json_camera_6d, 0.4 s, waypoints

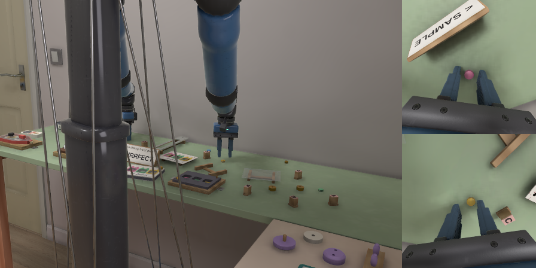R 94 78 1615, -3 96 28, -100 -2 -2, 32. L -344 13 1884, -3 97 25, -37 -24 90, 33. Base. Camera 516, 3 -97 -25
{"right": {"position": [0.094, 0.078, 1.615], "rotation": [0.014, 0.284, -0.959, -1.000, -0.023, -0.021], "gripper": 0.032}, "left": {"position": [-0.344, 0.013, 1.884], "rotation": [-0.930, 0.065, -0.362, -0.366, -0.244, 0.898], "gripper": 0.033}, "base": [0.000, 0.000, 0.000]}

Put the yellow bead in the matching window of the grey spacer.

{"right": {"position": [0.088, 0.096, 1.616], "rotation": [0.015, 0.257, -0.966, -1.000, -0.022, -0.021], "gripper": 0.032}, "left": {"position": [-0.344, 0.013, 1.884], "rotation": [-0.930, 0.064, -0.362, -0.366, -0.244, 0.898], "gripper": 0.033}, "base": [0.000, 0.000, 0.000]}
